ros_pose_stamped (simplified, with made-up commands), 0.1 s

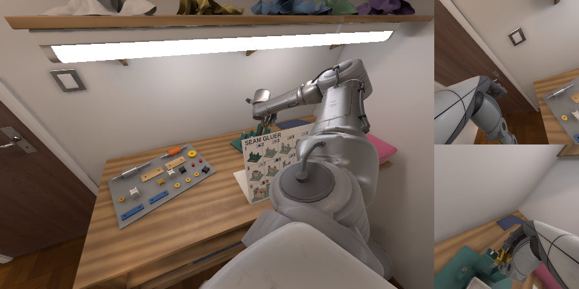R 470 -818 142, 0 -4 -100, -10 -99 4, 21, tips 16 32 134, 25 69 135, 7 70 136, -12 74 131. L 633 148 438, 0 0 -100, -100 0 0, 104, tips 9 10 133, 25 -112 135, 6 -113 135, -11 -113 131. Base. Head -44 41. Camera 116 -61 654, 54 -52 -66, -70 -72 0
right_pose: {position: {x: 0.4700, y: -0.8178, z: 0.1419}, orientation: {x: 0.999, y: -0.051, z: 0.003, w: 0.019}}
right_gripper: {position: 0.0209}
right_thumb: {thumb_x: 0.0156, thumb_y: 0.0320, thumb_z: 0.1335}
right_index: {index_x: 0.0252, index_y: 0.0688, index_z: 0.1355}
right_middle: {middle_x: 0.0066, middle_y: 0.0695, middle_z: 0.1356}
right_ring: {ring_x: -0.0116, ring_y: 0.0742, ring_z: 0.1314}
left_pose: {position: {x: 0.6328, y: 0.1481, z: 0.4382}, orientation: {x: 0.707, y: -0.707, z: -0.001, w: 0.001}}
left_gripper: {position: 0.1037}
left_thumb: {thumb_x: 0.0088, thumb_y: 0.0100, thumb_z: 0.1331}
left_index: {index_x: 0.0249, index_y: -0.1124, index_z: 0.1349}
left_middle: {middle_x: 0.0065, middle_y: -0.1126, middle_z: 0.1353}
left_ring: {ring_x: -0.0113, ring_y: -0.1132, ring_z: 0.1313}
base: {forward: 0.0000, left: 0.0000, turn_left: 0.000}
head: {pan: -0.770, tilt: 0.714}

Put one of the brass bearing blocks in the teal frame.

right_pose: {position: {x: 0.4703, y: -0.8176, z: 0.1368}, orientation: {x: 0.999, y: -0.051, z: 0.003, w: 0.019}}
right_gripper: {position: 0.0060}
right_thumb: {thumb_x: 0.0216, thumb_y: 0.0632, thumb_z: 0.1214}
right_index: {index_x: 0.0228, index_y: 0.0491, index_z: 0.1283}
right_middle: {middle_x: 0.0059, middle_y: 0.0573, middle_z: 0.1305}
right_ring: {ring_x: -0.0116, ring_y: 0.0742, ring_z: 0.1313}
left_pose: {position: {x: 0.6327, y: 0.1483, z: 0.4383}, orientation: {x: 0.707, y: -0.707, z: -0.002, w: 0.001}}
base: {forward: -0.0001, left: -0.0001, turn_left: 0.000}
